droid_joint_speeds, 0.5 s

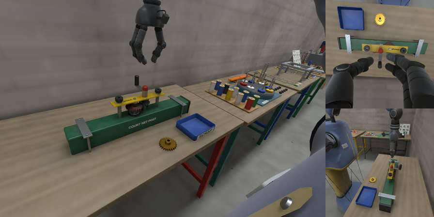R joints 141 33 -122 111 -74 37 70, 680 -181 324, 0 0 -100, -2 100 0, 32, tips 0 -28 177, 15 26 178, -15 26 178. Torso joints 562. Camera 152 163 472, 65 -56 -51, -60 -79 11

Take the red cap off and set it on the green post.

[-0.04, -0.01, -0.09, 0.06, 0.14, -0.09, 0.08, 0.79, 0.000, 0.000, 0.000, 0.000, 0.000, 0.000, 0.000, 0.000, 0.000, 0.002]
